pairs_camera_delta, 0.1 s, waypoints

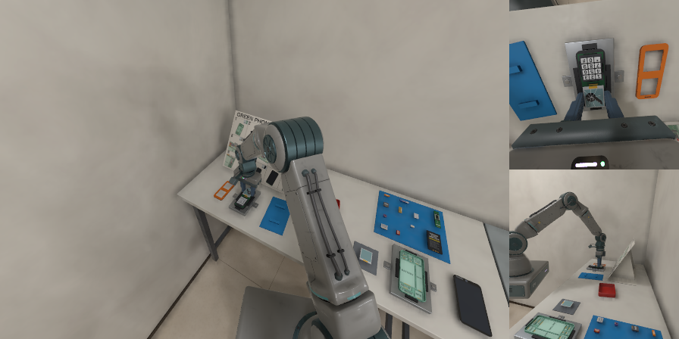R -29 97 872, 0 71 70, -86 -35 36, 37. Base. Camera 718, 0 -72 -69

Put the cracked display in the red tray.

position x=+41 y=-10 z=-26 rotation rx=-0.1 ry=-0.1 rz=+0.4 grip=-3 | base forward=+0 left=+0 turn_left=+0.0
